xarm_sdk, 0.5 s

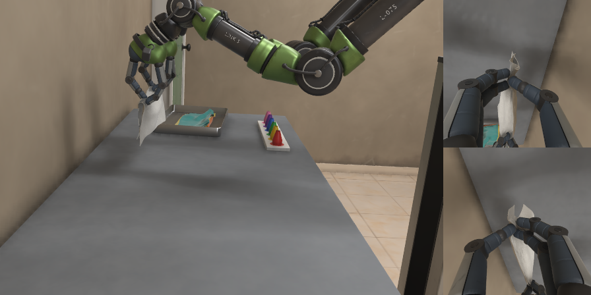R 740 -100 197, 13 0 -99, -99 6 -13, 0, tips 0 -11 143, 12 7 142, -12 -1 146. L 741 93 198, 14 0 -99, 99 5 14, 0, tips 0 -5 140, 12 -20 145, -12 -19 145. Base. Camera 516 1178 397, 2 -96 -28, -100 -3 5
right.set_servo_cartesian([739.9, -99.6, 197.5, -172.6, 0.5, -93.5])
right.set_gripper_position(0)
right.move_thumb(0.0, -11.0, 142.6)
right.move_index(11.5, 7.4, 142.0)
right.move_middle(-11.5, -0.7, 145.5)
left.set_servo_cartesian([741.4, 93.1, 198.5, 171.9, 0.6, 92.7])
left.set_gripper_position(0)
left.move_thumb(0.0, -5.2, 140.1)
left.move_index(11.5, -19.6, 144.5)
left.move_middle(-11.5, -19.2, 144.8)
base.move(0.0, 0.0, 0.0)

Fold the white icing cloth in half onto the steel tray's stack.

right.set_servo_cartesian([739.7, -99.9, 196.4, -172.6, 0.5, -93.6])
right.move_thumb(0.0, 11.5, 130.3)
right.move_index(11.5, -1.7, 138.2)
right.move_middle(-11.5, -22.2, 133.3)
left.set_servo_cartesian([741.3, 93.6, 197.2, 171.9, 0.7, 92.7])
left.move_thumb(0.0, -22.3, 127.4)
left.move_index(11.5, -1.7, 137.9)
left.move_middle(-11.5, -1.3, 138.3)
base.move(10.0, -156.8, -0.4)
